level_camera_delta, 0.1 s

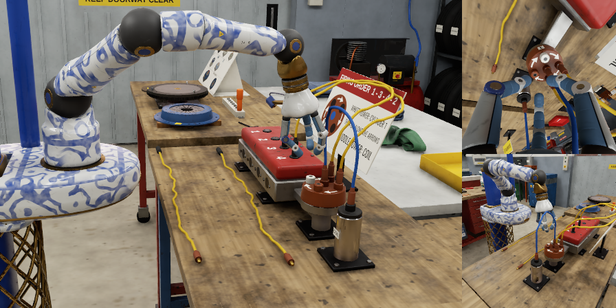R 195 393 1249, 26 97 4, 94 -26 24, 31, tips 0 -23 147, 20 11 146, -21 12 147. Base. Camera 1437, 1 31 95, 100 -2 0

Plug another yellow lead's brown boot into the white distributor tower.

R468479488493490506501t500500500i501500500m500500500 B500500500
